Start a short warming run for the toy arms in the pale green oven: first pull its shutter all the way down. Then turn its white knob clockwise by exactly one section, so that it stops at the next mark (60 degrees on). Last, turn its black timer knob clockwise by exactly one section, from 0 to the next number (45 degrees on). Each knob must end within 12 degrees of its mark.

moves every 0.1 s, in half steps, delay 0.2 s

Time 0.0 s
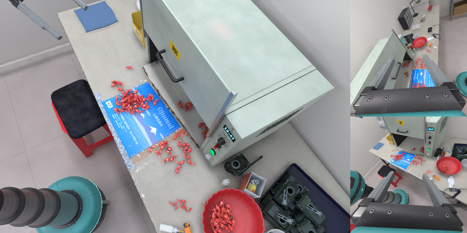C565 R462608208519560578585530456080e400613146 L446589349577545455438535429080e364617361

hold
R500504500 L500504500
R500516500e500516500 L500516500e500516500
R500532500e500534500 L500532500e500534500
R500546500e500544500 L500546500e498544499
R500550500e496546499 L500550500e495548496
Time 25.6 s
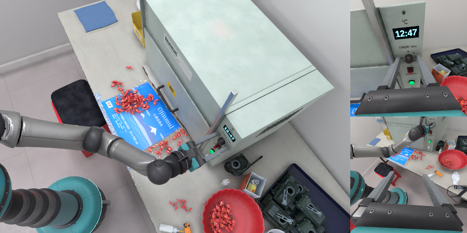C565 R462633208519560578585530456080e400639146 L550663304583526549551500414036e443671304

hold
hold
L499500502502500501500
L499500502509500505500
L499500502520500511500
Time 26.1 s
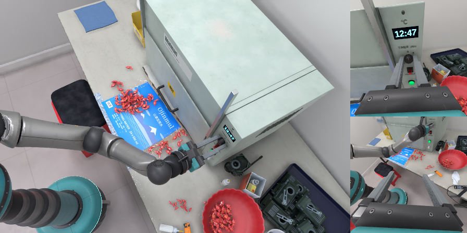C565 R462633208519560578585530456080e400639146 L550663304583526549551500414024e443671304

L499500502527500517500
L499500502533500519500
L499500502535500520500
L497500503535498520500
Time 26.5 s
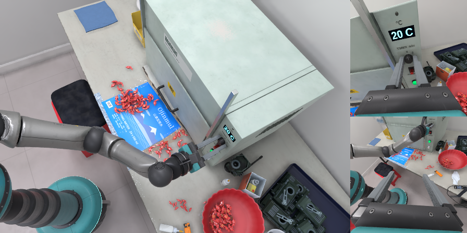C565 R462633208519560578585530456080e400639146 L550663304581525553550518415024e445669303

L497500503533498519500
L497500503533498519500
L497500503535498520500
L497500503533498519500e511484499
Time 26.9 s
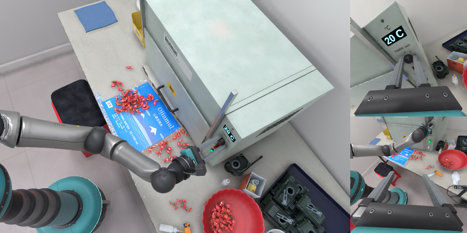C565 R462633208519560578585530456080e400639146 L550663304578522559545546423024e447667302

L499500504529498518500
L499500504524498514500
L499500504514498508500
hold
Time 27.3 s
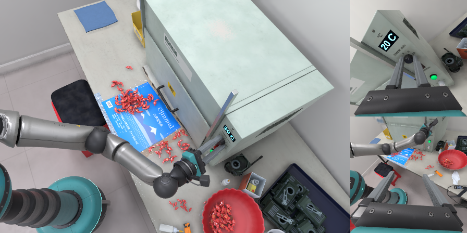C565 R462633208519560578585530456080e400638146 L550663304575519563537567435024e449665302

hold
L499500504500498500514
hold
hold
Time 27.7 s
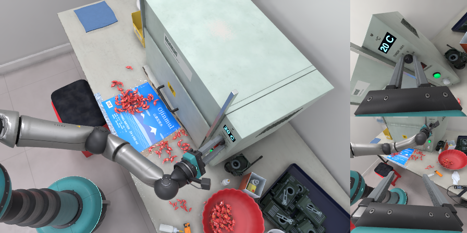C565 R462633208519560578585530456080e400638146 L550663304575517564535572440024e449664302

L500500497
L497500495499500502540
L479494481499500502540
L461486466500500500533
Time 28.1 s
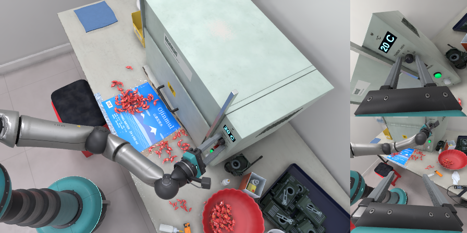C565 R462633208519560578585530456080e400638146 L550662304574517565535572440043e449664301

L448474453
L443466449
L451468458e490516477
L467476471e494512479
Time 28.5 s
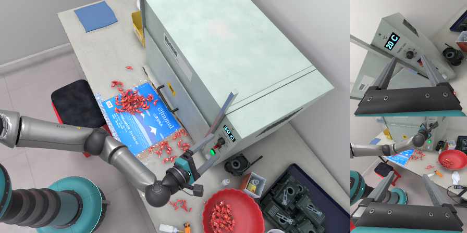C565 R462633208519560578585530456080e400638146 L541658296574518565535572440079e447668300

L484488487e497504487
hold
hold
L500500500
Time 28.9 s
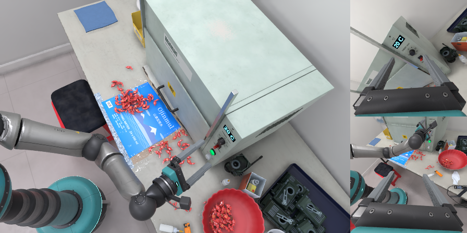C565 R462633208519560578585530456080e400638146 L535654291574518565535572440080e446669297

hold
hold
hold
hold
